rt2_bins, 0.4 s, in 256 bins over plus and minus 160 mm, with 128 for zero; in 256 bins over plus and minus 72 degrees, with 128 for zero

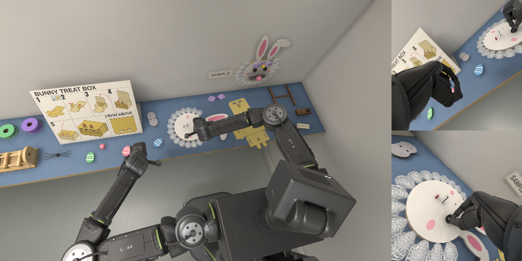R 518 80 48, 0 0 -100, 100 -7 0, 0, tips 12 33 104, 14 42 105, 6 37 57, -8 35 51, -18 34 46. L 394 349 151, 0 0 -100, -100 0 0, 0, tips 14 -34 90, 17 -43 91, 6 -37 57, -8 -35 51, -18 -34 46. Base. Camera 99 236 1019, 38 -14 -91, -21 -98 7

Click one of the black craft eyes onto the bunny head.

0 128 128 126 129 128 128 255 128 128 128 128 129 128 128 128 128 128 128 128 128 128 128 128 128 128 128 128 128 255 128 128 128 128 128 128 128 128 128 128 128 128 128 128 128 128 128 128
